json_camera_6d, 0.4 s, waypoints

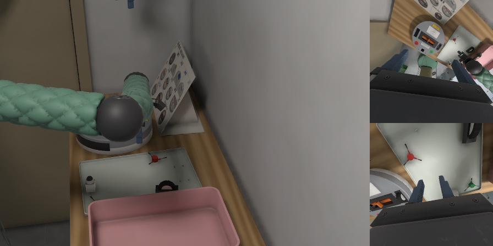R -164 49 1857, 0 86 51, 7 51 -86, 38. L -227 -456 1923, 0 86 51, 50 44 -75, 110. Camera 1921, 0 -86 -50
{"right": {"position": [-0.164, 0.049, 1.857], "rotation": [0.997, -0.037, 0.064, 0.074, 0.508, -0.858], "gripper": 0.038}, "left": {"position": [-0.227, -0.456, 1.923], "rotation": [0.866, -0.254, 0.430, 0.499, 0.437, -0.748], "gripper": 0.110}}

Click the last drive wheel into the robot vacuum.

{"right": {"position": [-0.080, 0.158, 1.781], "rotation": [1.000, -0.007, 0.000, 0.003, 0.503, -0.865], "gripper": 0.038}, "left": {"position": [-0.227, -0.456, 1.922], "rotation": [0.866, -0.254, 0.430, 0.500, 0.437, -0.748], "gripper": 0.110}}
